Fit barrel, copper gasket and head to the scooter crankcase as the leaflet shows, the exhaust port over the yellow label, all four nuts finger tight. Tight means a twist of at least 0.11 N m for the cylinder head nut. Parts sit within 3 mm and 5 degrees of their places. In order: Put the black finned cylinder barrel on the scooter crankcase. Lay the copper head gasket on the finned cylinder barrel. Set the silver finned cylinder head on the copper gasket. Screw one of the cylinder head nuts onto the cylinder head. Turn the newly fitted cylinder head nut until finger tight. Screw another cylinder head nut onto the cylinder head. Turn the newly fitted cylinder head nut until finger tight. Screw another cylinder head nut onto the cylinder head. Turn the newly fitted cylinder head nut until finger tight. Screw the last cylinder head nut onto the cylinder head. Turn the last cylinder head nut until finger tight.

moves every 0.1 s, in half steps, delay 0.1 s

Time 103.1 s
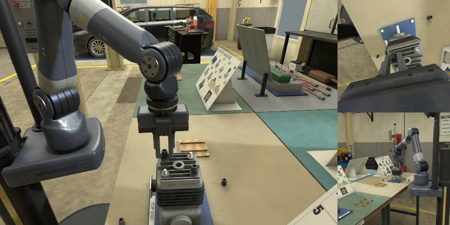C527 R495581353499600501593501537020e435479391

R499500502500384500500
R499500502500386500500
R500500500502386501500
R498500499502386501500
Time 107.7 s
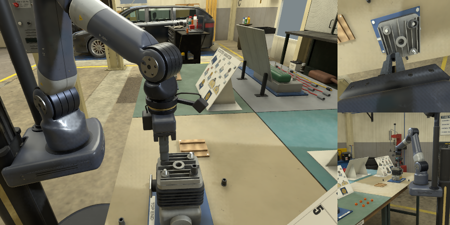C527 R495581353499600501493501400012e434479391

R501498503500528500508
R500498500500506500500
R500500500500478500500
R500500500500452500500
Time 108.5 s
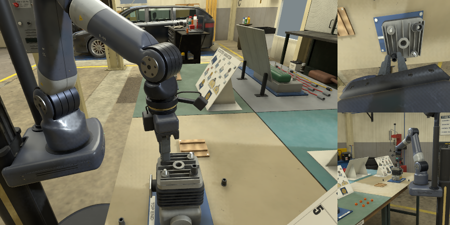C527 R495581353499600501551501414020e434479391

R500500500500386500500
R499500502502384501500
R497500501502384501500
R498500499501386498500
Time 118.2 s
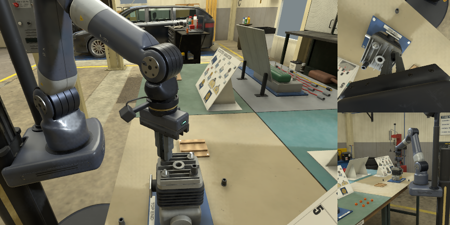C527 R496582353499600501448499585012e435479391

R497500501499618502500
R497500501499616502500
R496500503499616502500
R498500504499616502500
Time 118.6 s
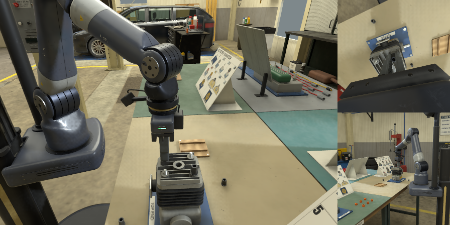C527 R496582353499600501522499597012e435479391

R498500504499618502500
R498500504500618500500
R498500504500618500500
R498500504500614500500
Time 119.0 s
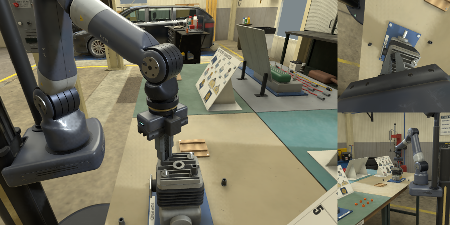C527 R496582352499600501590501543012e435480391

R498500504500602500500
R498500504500588500500
R498500504500574500500
R498500504500562500500
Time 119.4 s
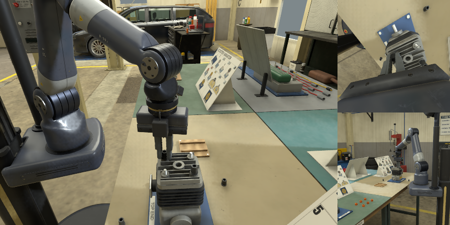C527 R495582353499600501594501466012e435479391

R498500504500550500500
R498500504500540500500
R498500504502534501500
R499500502501526503500
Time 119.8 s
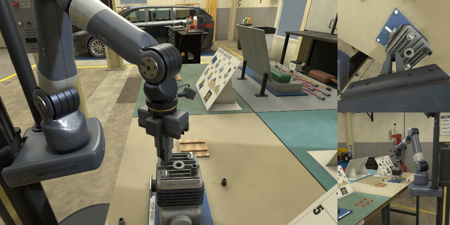C527 R495582353500600501578501438012e434479391

hold
R499500502500504500500
hold
hold
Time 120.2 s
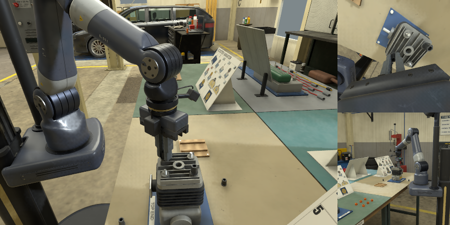C527 R495582353499600501575501434012e435479391

R499500502500502500512
hold
hold
hold
R500492500
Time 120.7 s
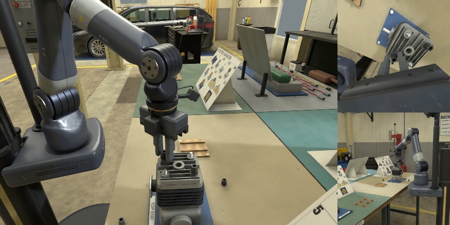C527 R495582353499600501574501433024e435479391

R499480502
R509462505500492500506
R525446508500478500500
R549450519500456500500
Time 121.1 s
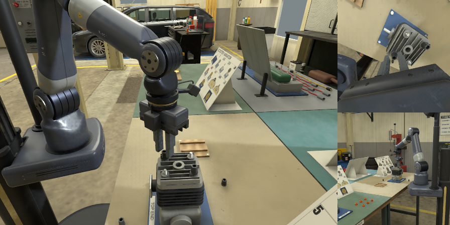C527 R498574354499600501579501439030e433479393

R577470529500432500500
R593496534502414501500
R591518534502410501500
R579540530501410498500
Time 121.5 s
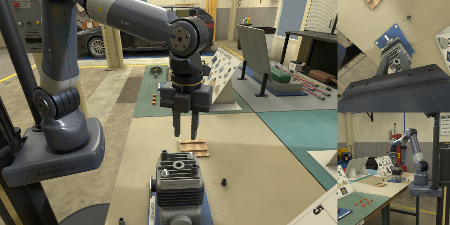C527 R516572360498600501600502494030e445484392

R566560525501412498500
R559578521501410498500
R555588520501412498500
R555592520501412498500
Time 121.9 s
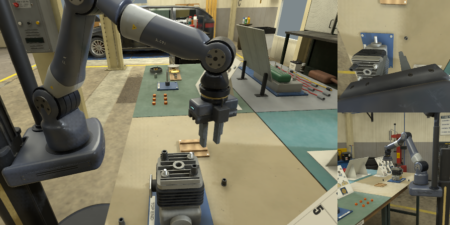C527 R529586365498600501586501551030e459493391

R554592521501410498500
R545588517499422497500
R534580513499442497500
R519566507501464498500
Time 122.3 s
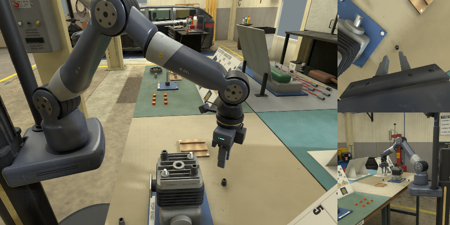C527 R541608369498600500537500593030e472505390

R507546504501486498500
R500526500
R497508501500500500500
hold
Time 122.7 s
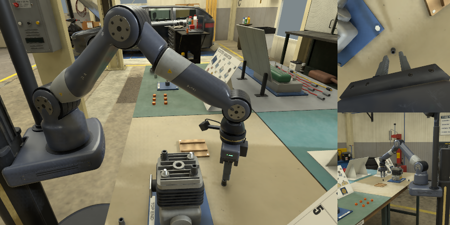C527 R542615370499600501531500595030e475509389

hold
hold
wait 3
R496498498
hold
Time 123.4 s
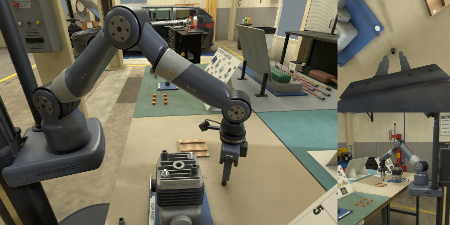C527 R541615369499600501531500595030e475509389

hold
hold
R497506501
R496516500498498499500
R494528499
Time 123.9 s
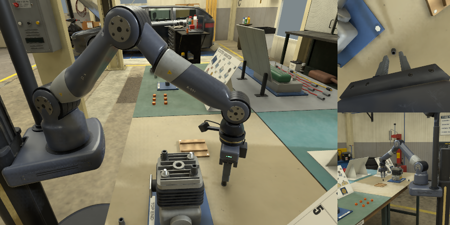C527 R541617369499600500530500595030e475509389

R496536500500498500500
R496532500500498500500
R498520499
R498508499
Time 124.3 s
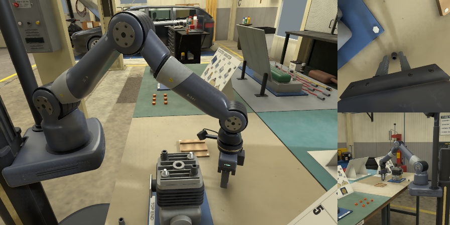C527 R541623369499600500529500596030e477512389

hold
hold
R497498501500500500477
hold
R499500502
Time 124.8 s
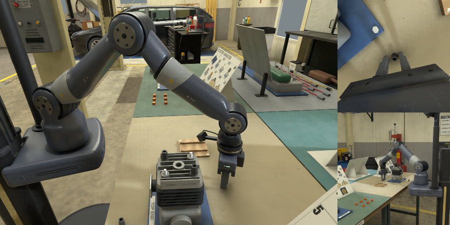C527 R541623369499600500529500596022e478512389

hold
hold
R498498499
R498498499500500500495
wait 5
R497488501
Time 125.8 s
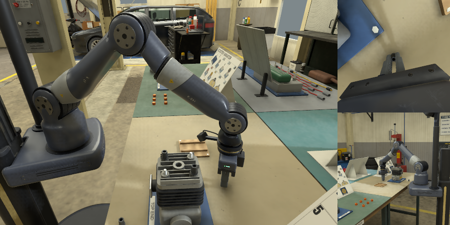C527 R541624369499600500529500596012e478512389

R497472501
R498446499
R496422498500496500500
R488406494500482500500
